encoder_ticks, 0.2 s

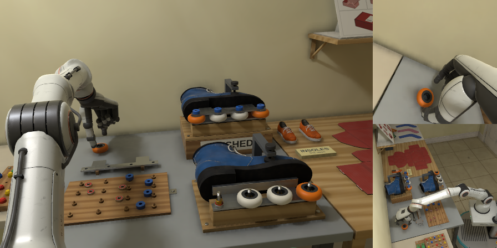R joints -23 48 47 -32 59 10, 841 297 59, 0 0 -100, 100 4 0, 51, tips 21 17 177, 22 116 178, 9 62 105, -14 57 94, -30 55 85. Torso joints 318. Base. Camera -110 -239 516, 90 20 -38, 19 -98 -5
1791,2591,2585,1689,2723,2165,51,21,17,177,22,116,178,9,62,105,-14,57,94,-30,55,85,318,0,0,2048

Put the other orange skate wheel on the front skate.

1788,2589,2618,1690,2687,2191,51,22,16,177,22,115,178,9,62,105,-14,57,93,-30,55,85,318,0,0,2048
